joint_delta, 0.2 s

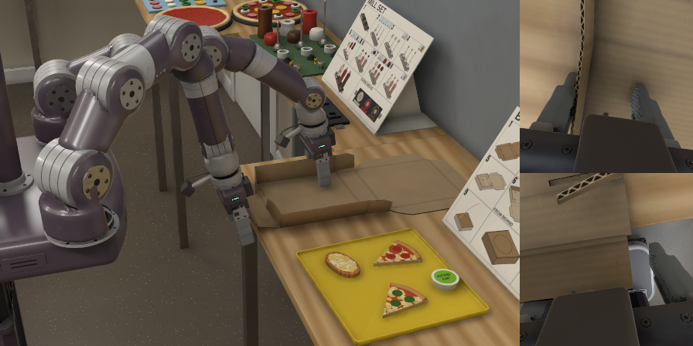R joints -37 40 26 98 -49 9 84, 403 34 943, 21 1 -98, 2 -100 0, 93. L joints -1 72 4 50 -3 45 3, 645 186 957, 15 3 -99, 0 -100 -3, 62. Torso joints 833. Base. Camera 42 -1386 1896, 24 84 -49, 96 -28 -1

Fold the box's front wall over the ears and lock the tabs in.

R514549390538613521381501 L495515500492485502512501 T499 B500500500
